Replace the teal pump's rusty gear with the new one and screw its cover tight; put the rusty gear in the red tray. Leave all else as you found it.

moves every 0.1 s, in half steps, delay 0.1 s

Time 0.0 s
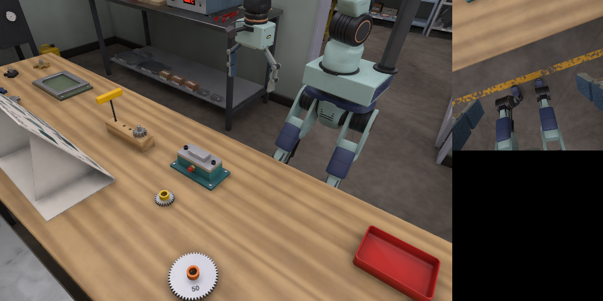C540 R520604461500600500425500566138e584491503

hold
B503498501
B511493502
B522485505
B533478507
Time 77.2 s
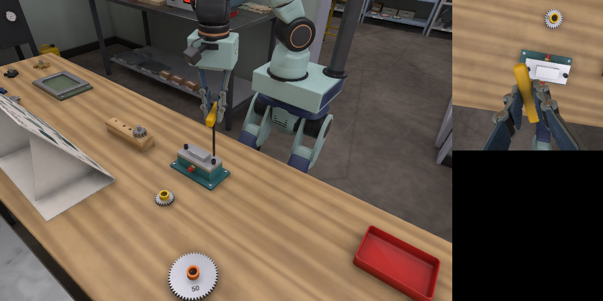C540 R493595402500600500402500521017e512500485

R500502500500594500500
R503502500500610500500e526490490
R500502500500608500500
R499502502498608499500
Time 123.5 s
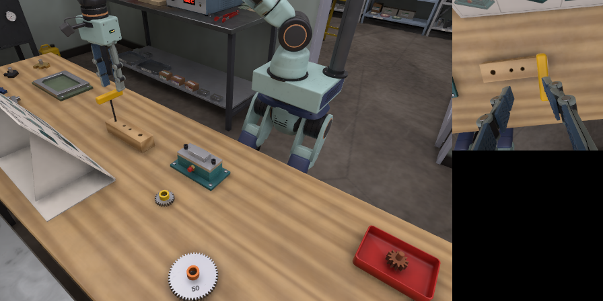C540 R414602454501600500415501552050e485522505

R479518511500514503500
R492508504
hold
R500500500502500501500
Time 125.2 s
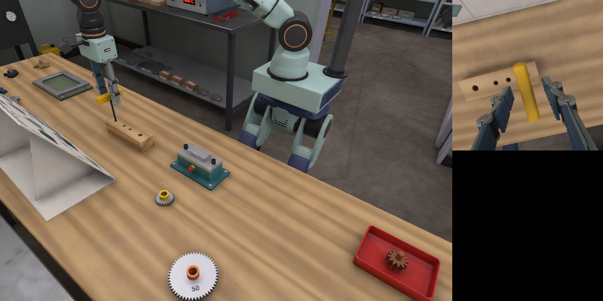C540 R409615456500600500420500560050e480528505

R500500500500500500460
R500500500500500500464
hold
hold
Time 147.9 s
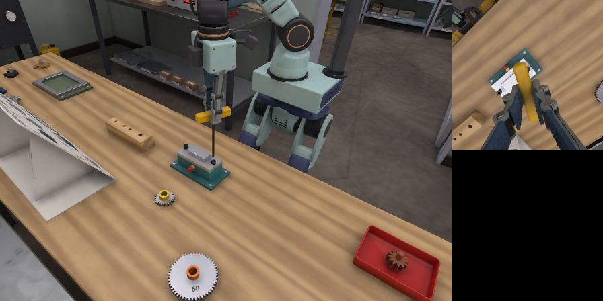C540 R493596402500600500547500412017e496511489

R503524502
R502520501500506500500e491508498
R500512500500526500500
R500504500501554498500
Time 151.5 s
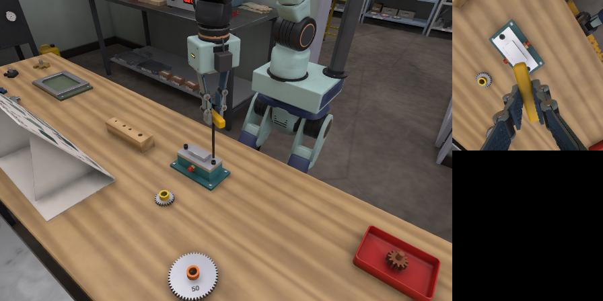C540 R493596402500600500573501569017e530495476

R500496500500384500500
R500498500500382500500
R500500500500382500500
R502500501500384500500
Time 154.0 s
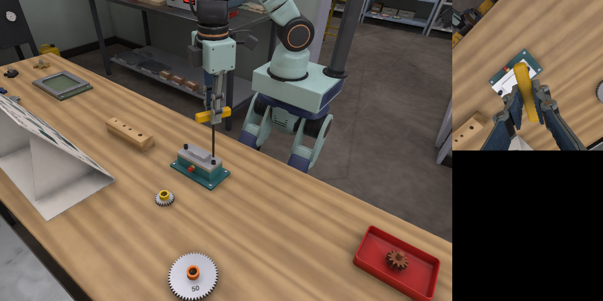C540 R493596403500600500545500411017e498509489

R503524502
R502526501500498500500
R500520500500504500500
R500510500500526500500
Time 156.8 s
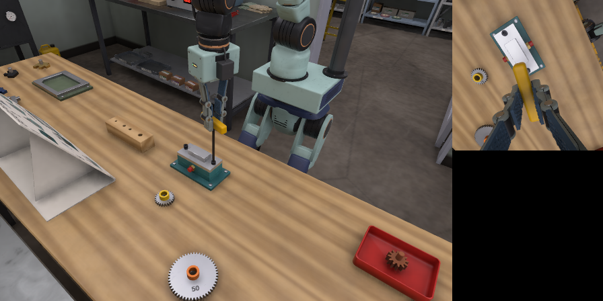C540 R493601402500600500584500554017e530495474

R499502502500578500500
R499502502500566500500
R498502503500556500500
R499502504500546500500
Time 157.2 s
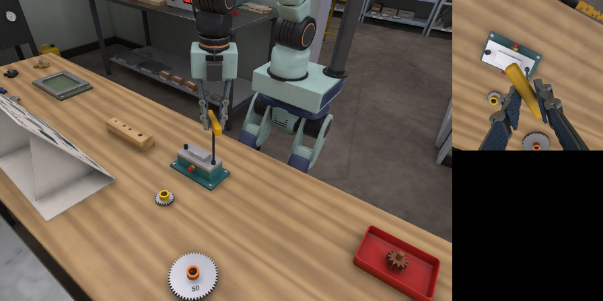C540 R494601402500600499600500501024e531495473

R499502504500538500500
R499502504500526500500
hold
hold
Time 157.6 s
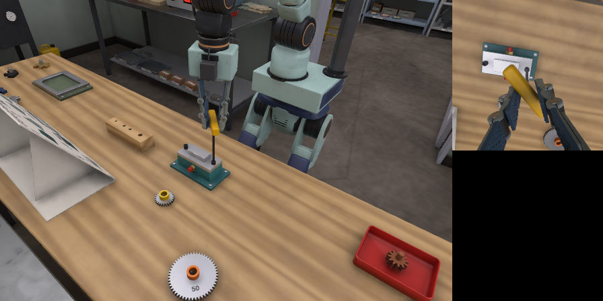C540 R494601402500600499598500478027e532495473

R499502504502478501500
R499502504502450501500
R500502503500436500500
R500500500500438500500
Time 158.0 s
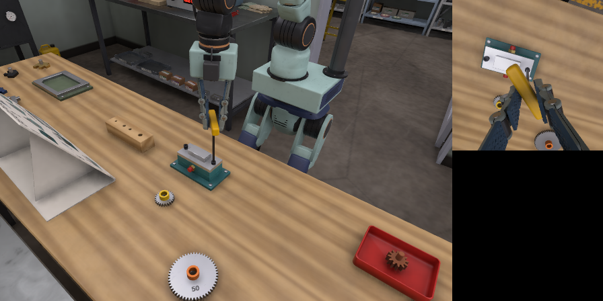C540 R493601402500600499600500503020e531495473

R500492500500458500500
R500482500500480500500
R497472500500482500500
R496470502500470500500
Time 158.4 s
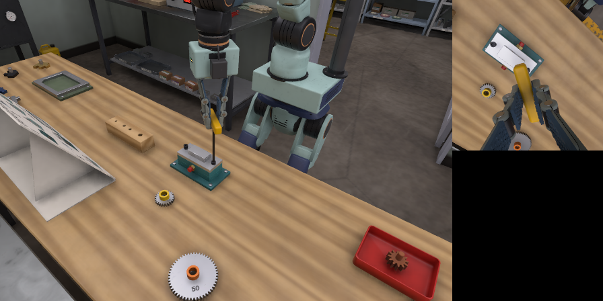C540 R493599402500600499595500530017e531495474

R491476505500440500500
R487484510502410501500
R484488510502396501500e482500516
R484490510500392500500
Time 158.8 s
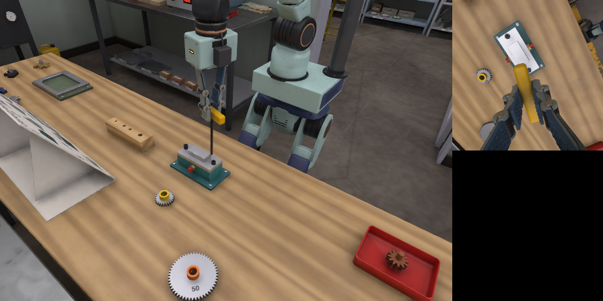C540 R491594404500600500566500575017e530494478

R484494513500392500500
R486496512500392500500
R486496512502390501500
R484496510502392501500
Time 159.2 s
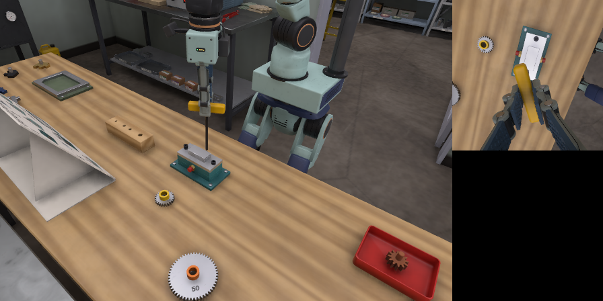C540 R488592406500600499491501600017e527494481

R483496512500392500500
R484496513500392500500
R486496512500392500500e479506517
R486498512502392501500e476506517
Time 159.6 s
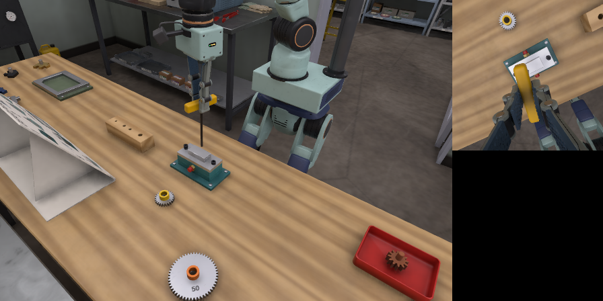C540 R485592409500600499428500569017e525495483

R483498512502392501500
R484500510500392500500
R484500510500394500500
R486500512500392500500
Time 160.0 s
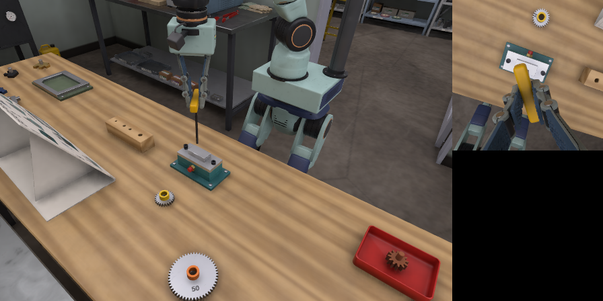C540 R481591412500600500401500484017e519496487

R486500512499390502500
R486500512499392502500e471512523
R486500512502394501500
R483502512502394501500
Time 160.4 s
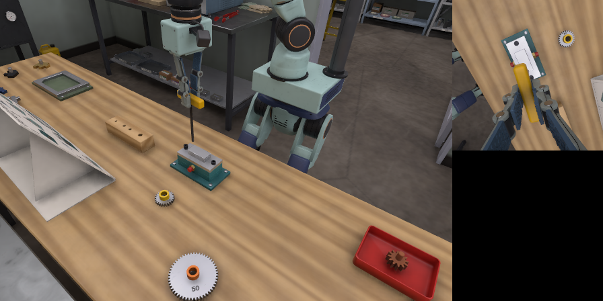C540 R478591414500600500445499417017e513499492

R484504510500392500500
R486504512500392500500
R486506512500392500500
R485510509500398500500e457526525
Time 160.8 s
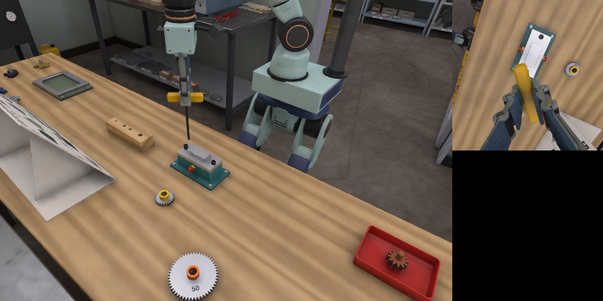C540 R475592416500600500513500401017e508501495

R488512509499422502500e463524522
R492512507499446502500e476518514
R498508503500472500500e488510506
hold
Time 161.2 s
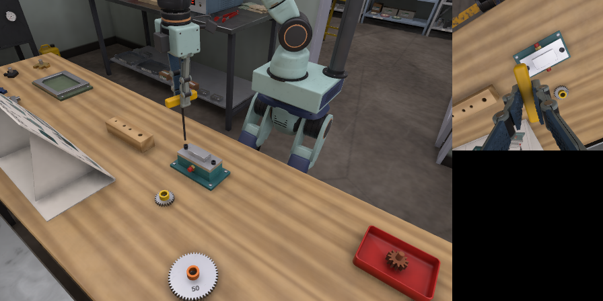C540 R472595418500600499569500428017e500506500

hold
R501500498500500500500
hold
R500500500
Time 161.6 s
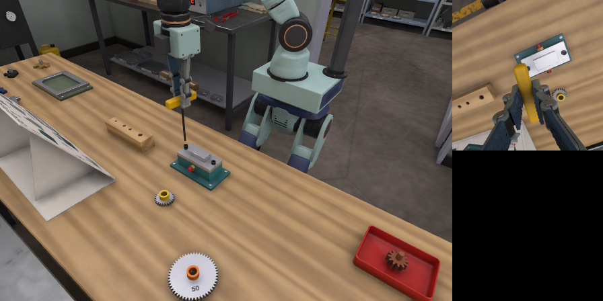C540 R472595418500600500570500429017e500506500

R500502500
R502512501500496500500
R502524501500494500500
R500526500500496500500
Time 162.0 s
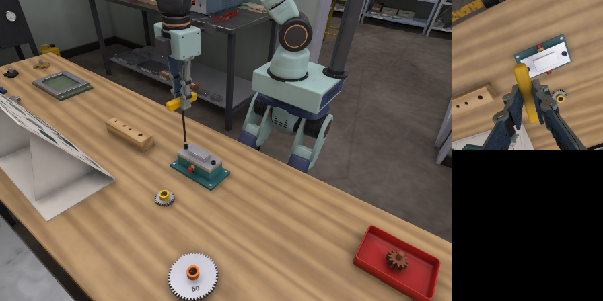C540 R472597418500600500572500430017e499507500

R500520500500502500500
R500510500500526500500
R502504501500552500500
R503504500500580500500
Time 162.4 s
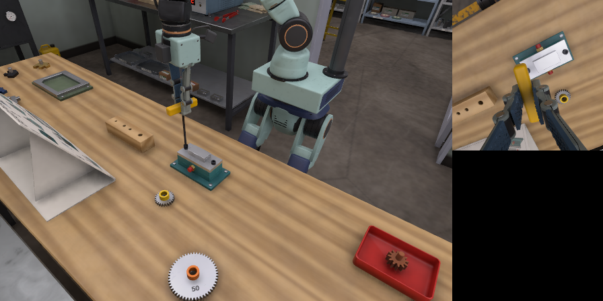C540 R472600418500600500557500418017e500506499

R503504500500602500500
R501504498501614498500
R501504498501612498500
R501504498500612500500
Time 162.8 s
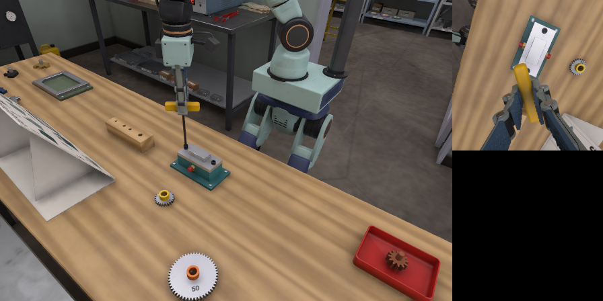C540 R473600418500600500492500400017e506502495

R501504498500614500500e525488481
R500504497498614499500
R500504497498612499500
R500504497498612499500
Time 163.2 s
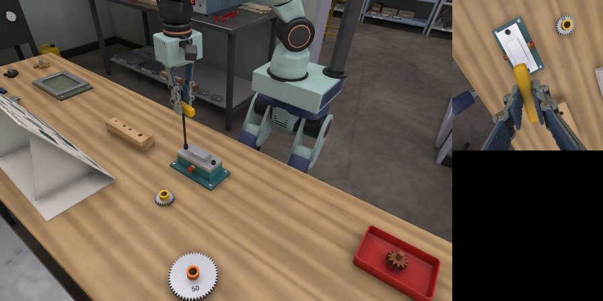C540 R473600418500600500419500441017e512499491

R500504497500612500500
R498504499498614499500
R498504499498612499500
R498504499498612499500e513496490
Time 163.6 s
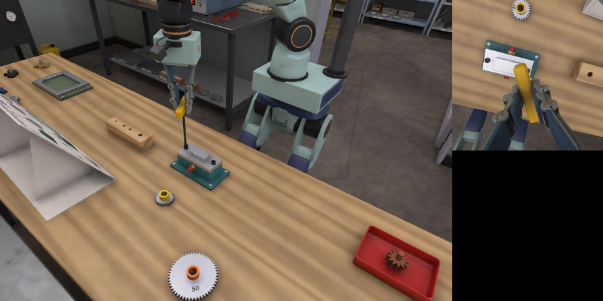C540 R472600418500600500405500532017e518497485

R498504499500612500500
R498504499499612502500
R497504500499614502500
R497504500499614502500
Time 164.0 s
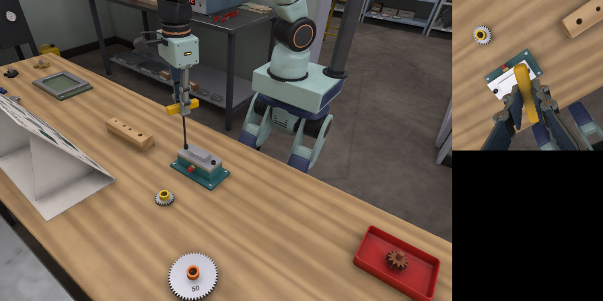C540 R472600418500600500452500588017e520497483

R497504500500614500500
R499502502499614502500
R499502502499616502500e512496494
R499502502499616502500
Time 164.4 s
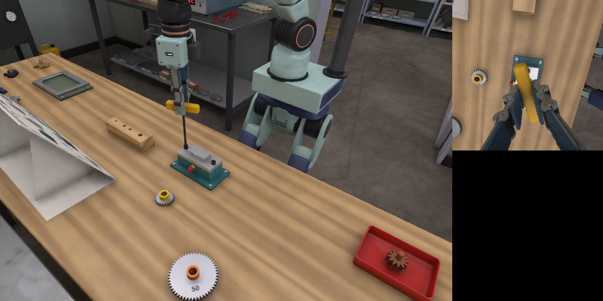C540 R472600418500600500545500589017e524496480

R499502502500612500500
R500502500500610500500
R500502500502612501500
R500502500502612501500
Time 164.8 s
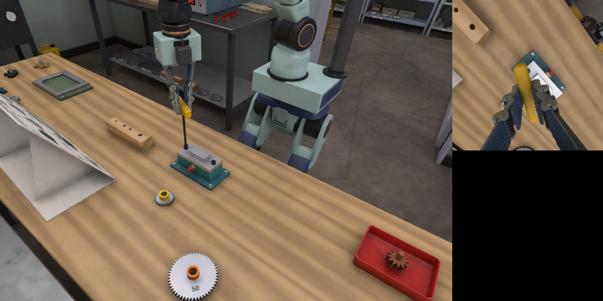C540 R473600418500600500597500525017e526495478

R500502500500608500500
R500502500499590502500
R500502500499568502500
R500494500
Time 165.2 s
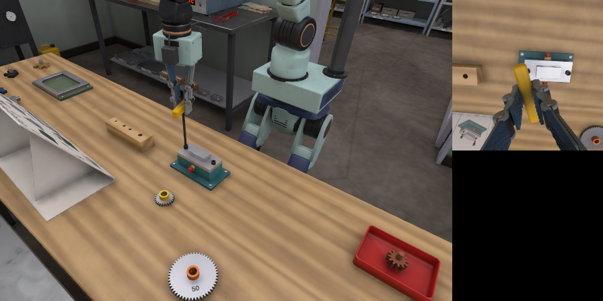C540 R473600418500600499593500463017e528495476

R498486499502496501500
R498480499502458501500
R500484500500426500500e493498515
R499488502500404500500e489498517
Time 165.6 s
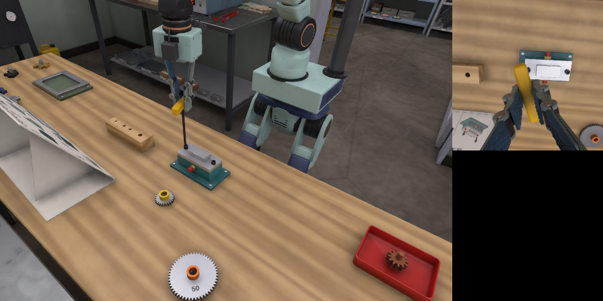C540 R473597418500600500599500484017e529495478

R497492500500392500500
R498494499500386500500
R500494500500382500500
R500496500500382500500
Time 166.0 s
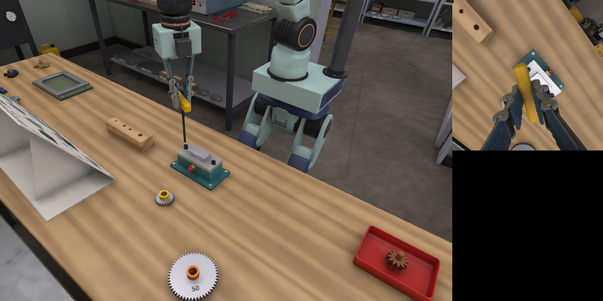C540 R472596418500600500583500555017e527495480

R498498499502384501500
R500500497502384501500
R501500498500382500500
R500500500500384500500e483502515
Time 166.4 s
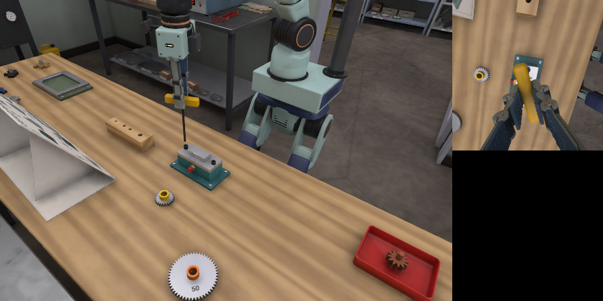C540 R472595418500600500498500600017e525495482

R501500498500384500500
R501500498500384500500
R501500498500382500500
R500500500500382500500
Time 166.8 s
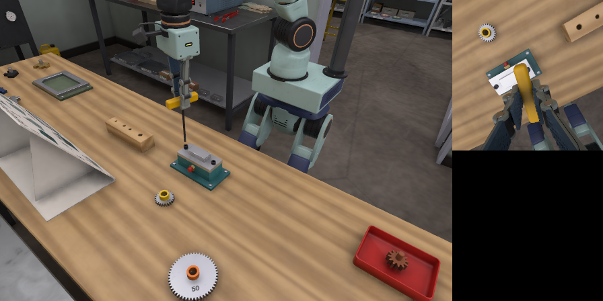C540 R472595418500600500422500562017e521496485

R500500500500382500500
R503500500500382500500e482506516
R503500500500380503500
R502500501500382503500
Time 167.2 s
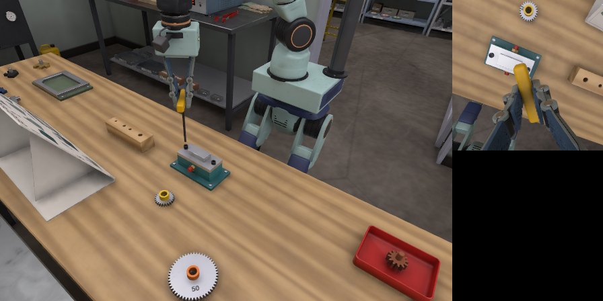C540 R473595418500600500401500488017e519496487

R502500501500384500500
R502500501500382500500e474510520
R500500500500382500500
R500500503500382500500
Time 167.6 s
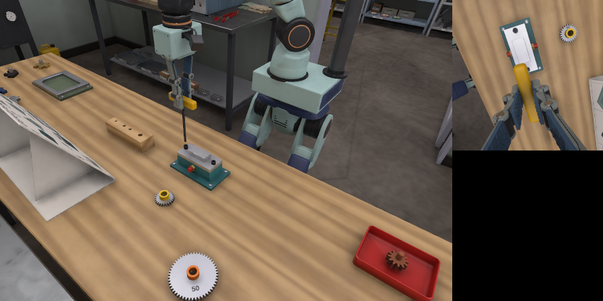C540 R473595418500600500456500410017e513498492

R500498500500388500500
R500500500500420500500
R500500500500454500500
R502500501500480500500
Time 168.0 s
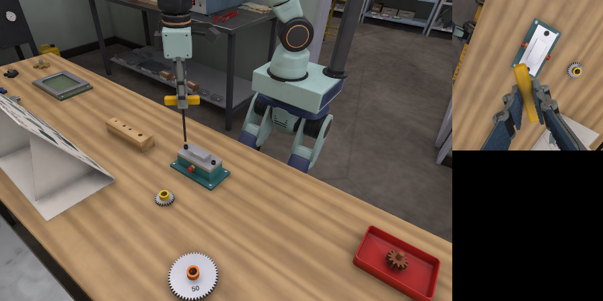C540 R473595418500600500514500401017e509500494

hold
hold
hold
R497512500
R496524499
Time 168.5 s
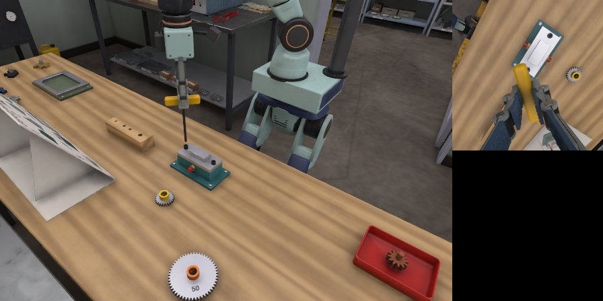C540 R473595418500600500519500402017e509500495

R498526499
R501520498499504502500
R501512498499526502500
R500504500500554500500
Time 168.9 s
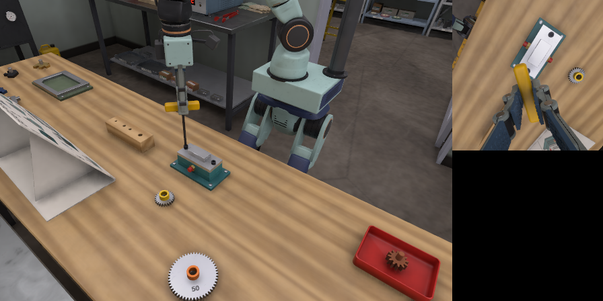C540 R473600418500600500515500401017e508501493

R500504497500586500500
R500504497500608500500
R500504497500618500500e521490483
R500504497498618499500
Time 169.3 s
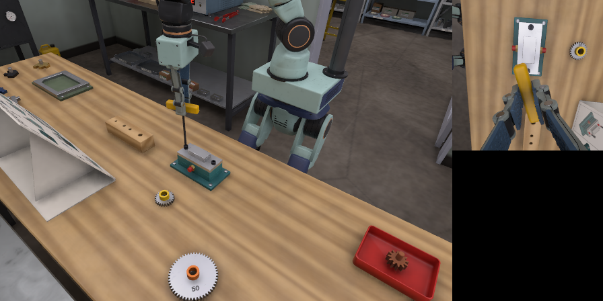C540 R473600418500600500459500409017e512499490

R498504496498618499500
R498504496500620500500
R500504497499618502500
R498504499497620500500
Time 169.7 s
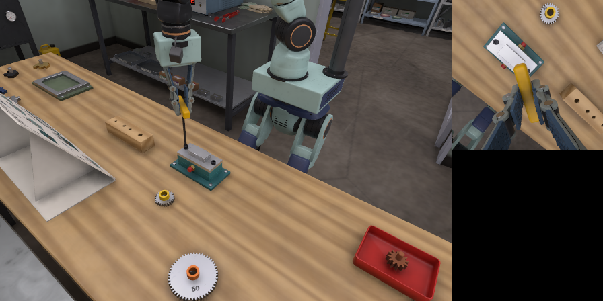C540 R472600418500600501404500474017e516498486

R498504499497618500500
R497504498498620499500
R498504499499620502500
R498504499499620502500e512496491
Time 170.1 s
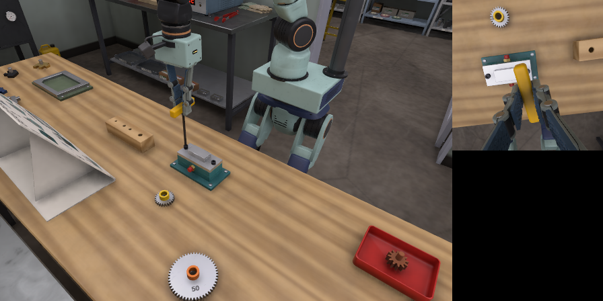C540 R472600418500600500419500558017e520497483

R497504500497620500500
R497504500497620500500
R499504502499622502500
R500504500499620502500
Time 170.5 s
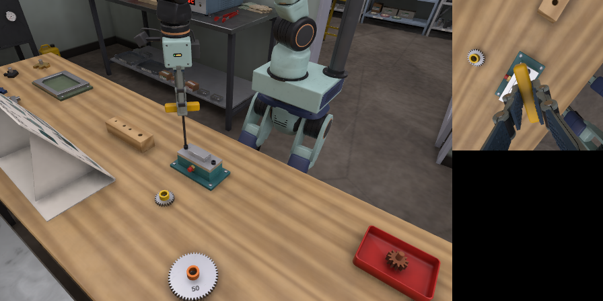C540 R472600418500600500506500600017e524496480

R500504500499620502500
R500504500498618499500
R500504500497620500500
R500504500499620502500
